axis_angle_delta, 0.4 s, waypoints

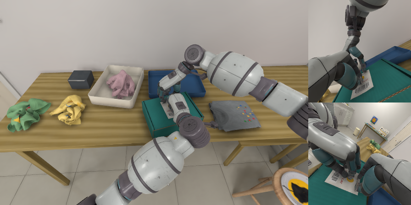R 737 -120 901, 2 1 -100, -12 99 1, 6, tips 21 38 153, 24 76 155, 9 54 93. L 682 -134 899, 56 13 -82, -79 -19 -58, 0, tips 22 -53 151, 24 -71 156, 9 -54 93. Base. Head -5 46. Camera 197 -6 1436, 70 -6 -71, -8 -100 0

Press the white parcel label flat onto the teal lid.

right position: 0.0 -0.1 -1.0; rotation: -0.29 0.95 -0.06 0.4; gripper: 0.7; thumb: 0.2 -0.1 0.1; index: 0.0 0.0 0.0; middle: 0.0 0.0 0.0
left position: -1.8 -0.5 -0.6; rotation: 0.62 0.77 0.11 0.5; gripper: 1.0; thumb: 0.0 2.0 0.5; index: 0.0 0.0 0.0; middle: -0.1 0.0 0.0
base: 0.0 0.0 0.0
head: 0.2 0.0
